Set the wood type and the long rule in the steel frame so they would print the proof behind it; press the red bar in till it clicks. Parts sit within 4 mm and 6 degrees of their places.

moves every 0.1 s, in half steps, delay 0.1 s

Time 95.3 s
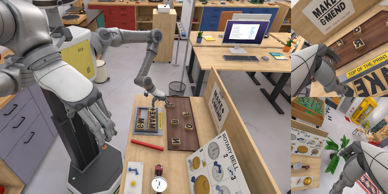C538 R470573318500600500585500447104t509490633i525612635m507613635r489613631e379569309 L531711490500600500400500495073t511494634i525405635m506404636r489456571e513604557

L581498563501496498500
L574498559501494498500
L565498551
L544502536
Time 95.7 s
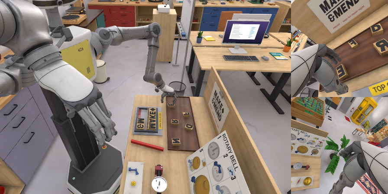C538 R470573318500600500585500447104t509490633i525612635m507613635r489613631e379569309 L548711503500600500400500492073t511494634i525405635m506404636r489456571e510598562

L524504522500498500500
hold
L501498503
hold
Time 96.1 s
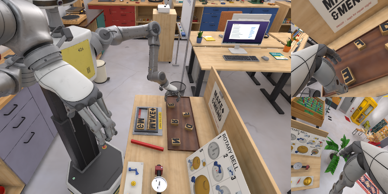C538 R470573318500600500585500447104t509490633i525612635m507613635r489613631e379569309 L551712506500600500400500491073t511494634i525405635m506404636r489456571e510597563

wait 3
L497500498
hold
L497498498
hold
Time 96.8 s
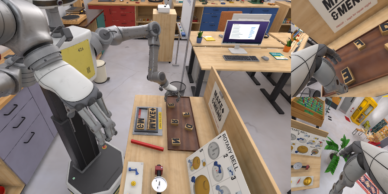C538 R470573318500600500585500447104t509490633i525612635m507613635r489613631e379569309 L551712505500600500400500491073t511494634i525405635m506404636r489456571e510598563

hold
hold
L499508502t500498500i500504500m500503500
L500520500t501496500i500505500m500505500
L502532501i500505500m500505500e509524485
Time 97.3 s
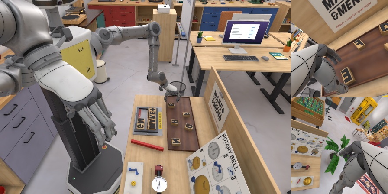C538 R470573318500600500585500447104t509490633i525612635m507613635r489613631e379569309 L551713505500600500400500491070t511493634i525407635m506406636r489456571e510599562

L502536501t501496500i500505500m500505500e512526480
L500532500499500497500t501496500i500505500m500505500
L497524501t501496500i500505500m500505500
L499512502t501496500i500505500m500505500
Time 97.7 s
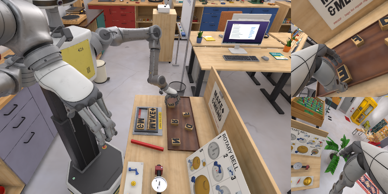C538 R470574318500600500585500447104t509490633i525612635m507613635r489613631e379569309 L552721505500600500400500491059t512488634i525413635m506413636r489456571e512604560

Lt501496500i500505500m500505500
Lt501496500i500505500m500506500
Lt501496500i500505500m500505500
L497498501t500501500i500505500m500506500
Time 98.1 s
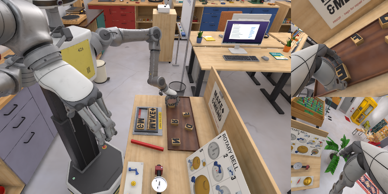C538 R470573318500600500585500447104t509490633i525612635m507613635r489613631e379569309 L552722505501600500400501491048t513484634i525420635m506419636r489456571e512605560

Lt500496500i500501500m500502499
Lt501489499i500502500m500503499r500500498
Lt501482498i499504499m500504498r500500497
L497496501t501484498i499506499m500506498r500500497
